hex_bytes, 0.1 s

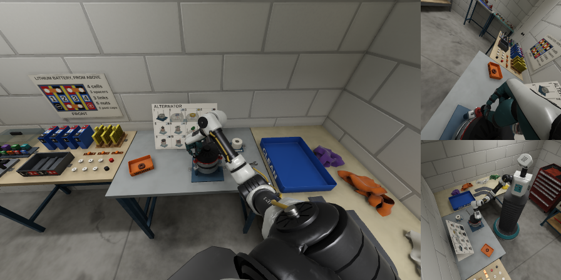R -80 548 519, 1 100 0, -100 1 8, 1, tips 15 36 124, 17 58 126, 7 45 63, -10 43 56, -22 42 51. Base. Head -37 41. Camera 733, 0 66 75, 100 0 0

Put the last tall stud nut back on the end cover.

8028007FA807801A8FFFF800800800800800800800800800800800800800800800800800800800800
